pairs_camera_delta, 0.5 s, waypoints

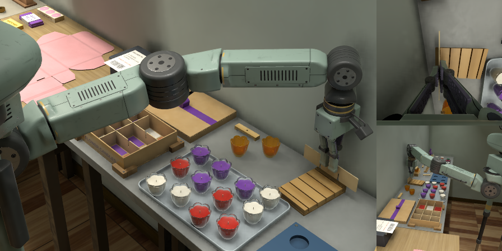R 321 80 1292, 5 79 61, -80 39 -45, 1. Base. Camera 877, 0 -82 -58

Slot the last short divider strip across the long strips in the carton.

position x=-68 y=-54 z=-13 rotation rx=-1.1 ry=-13.1 rz=-9.0 grip=-1 | base forward=+0 left=+0 turn_left=+0.0
